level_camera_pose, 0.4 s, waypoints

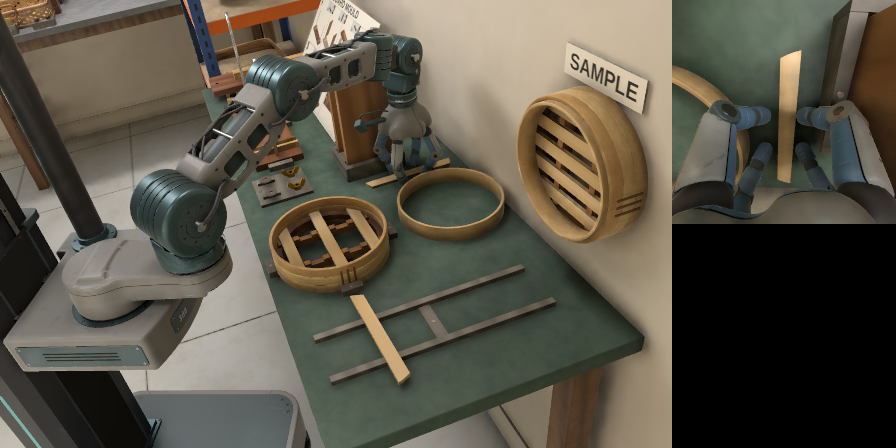R 58 699 1113, 0 100 0, 43 0 91, 53, tips 0 -36 158, 35 0 157, 0 36 158, -36 0 157. Base. Camera 720, -9 59 80, 99 15 0
R514675528500600500543500591053t500500500i500500500m500500500r500500500 B500500500

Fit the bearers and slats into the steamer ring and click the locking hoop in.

R514676528500600500542500591046t500505500i496500500m500494500r505500500
